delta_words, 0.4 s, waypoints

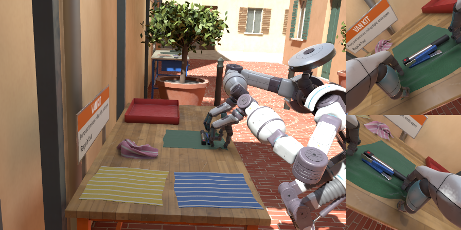R 271 588 1913, -3 100 0, -100 -3 1, 43, tips 21 26 153, 30 89 155, 6 90 154. L 261 588 1678, -3 100 -1, 100 3 0, 28, tips 21 -24 153, 22 -90 154, 9 -54 92. Base. Camera 1459, 1 26 97, 100 -4 0

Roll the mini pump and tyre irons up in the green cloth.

R left 1 down 3 tipaway 0 close 26t502518497i500489498m500494499 L left 6 down 3 near 1 cw 1 close 26t501482497i502517497m500501496 B500500500
